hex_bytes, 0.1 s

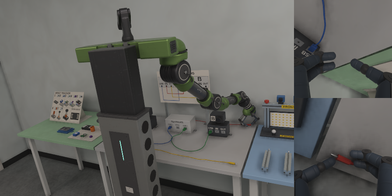R 622 825 1654, -4 100 0, -100 -4 -5, 31, tips 0 -23 129, 12 21 131, -12 28 131. L -272 731 1793, -3 93 37, -97 7 -24, 29, tips 0 24 130, 12 -22 131, -12 -22 130. Base. Camera 1576, -4 29 95, 99 15 0

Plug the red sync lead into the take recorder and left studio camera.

800800800800800800CCC8008117FF8007EE800800800800800800800800800800C51800800800800800800800800800800800800
